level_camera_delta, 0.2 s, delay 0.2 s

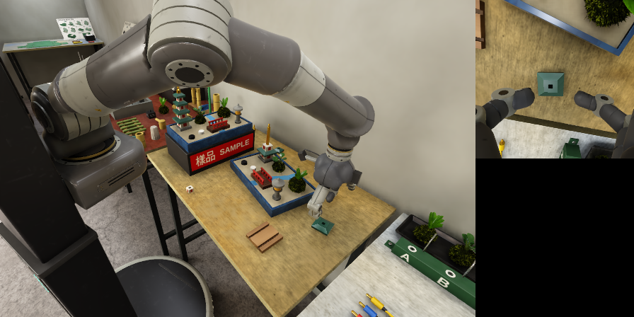R 251 510 504, 0 100 -1, 68 1 74, 52, tips 0 -39 161, 30 122 159, 0 36 163, -30 124 157. Base. Camera 581, 0 56 83, 100 0 0

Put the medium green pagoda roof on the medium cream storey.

R507541484501496499500t500500500i500503497m500500500r500499501 B500500500
